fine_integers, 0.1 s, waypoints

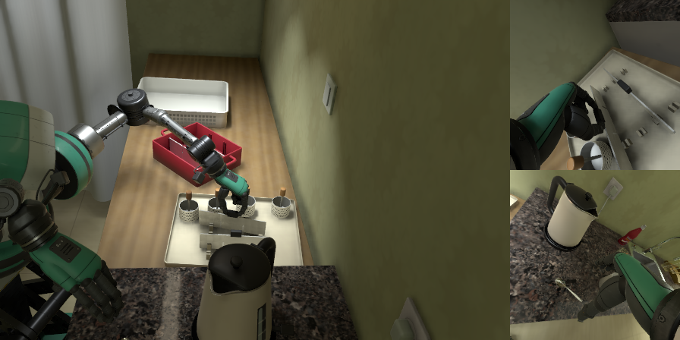R 500 -238 310, 0 0 -100, 100 0 0, 96, tips 15 -12 123, 21 106 124, 4 106 125, -13 107 122, -28 104 102. L 587 339 79, 1 0 -100, -99 -13 -1, 17, tips 15 -23 124, 15 -66 125, 7 -44 71, -10 -40 64, -21 -40 57. Base. Camera 880 -678 960, -19 80 -56, 96 28 8
50029,-23824,30993,-22220,-22195,89,9600,1495,-1204,12306,2112,10565,12424,395,10633,12532,-1255,10669,12163,-2815,10436,10223,58663,33923,7920,-23506,20711,-61,1651,1486,-2316,12400,1509,-6571,12518,660,-4363,7129,-982,-3995,6364,-2120,-3959,5732,0,0,0

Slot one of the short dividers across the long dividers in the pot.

50043,-23833,30994,-22210,-22213,13,9600,1492,-1200,12307,2112,10562,12425,393,10631,12533,-1256,10666,12164,-2816,10434,10224,58328,34237,14134,-23556,20757,-46,220,1511,-3098,12243,1623,-5726,12310,664,-4367,6730,-979,-3992,5939,-2024,-4061,5456,35,-31,0
